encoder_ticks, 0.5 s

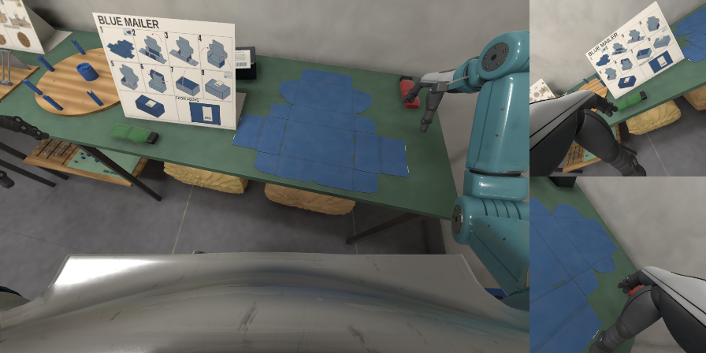R joints 36 32 3 101 26 -99 1, 525 -412 956, -11 -10 -99, 99 -5 -10, 96, tips 15 -12 123, 21 106 124, 4 106 125. L joints -6 49 51 121 69 -100 3, 343 489 1016, -5 -12 -99, -100 -3 5, 96, tips 15 12 123, 21 -106 124, 4 -106 125. Torso joints 312. Base. Head 0 63. Camera 129 0 1347, 45 0 -89, 0 -100 0
2454,2413,2085,3196,2347,923,2063,96,15,-12,123,21,106,124,4,106,125,1975,2603,2629,3423,2837,914,2086,96,15,12,123,21,-106,124,4,-106,125,312,0,0,2048,2048,2765

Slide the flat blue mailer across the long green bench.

2453,2413,2086,3196,2347,924,2063,96,15,-12,123,21,106,124,4,106,125,2158,2494,2342,3363,2712,922,2159,96,15,12,123,21,-106,124,4,-106,125,312,0,0,2048,2048,2764
